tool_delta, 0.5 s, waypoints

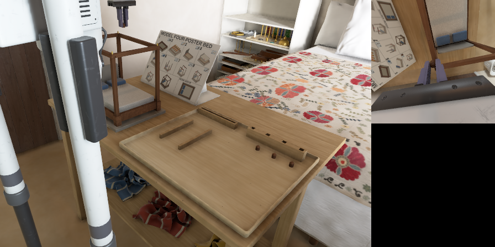R -260 226 1263, 0 100 0, -70 0 -72, 14. Base. Camera 571, 2 49 87, 100 -5 0

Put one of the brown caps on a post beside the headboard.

R459504509500499500493
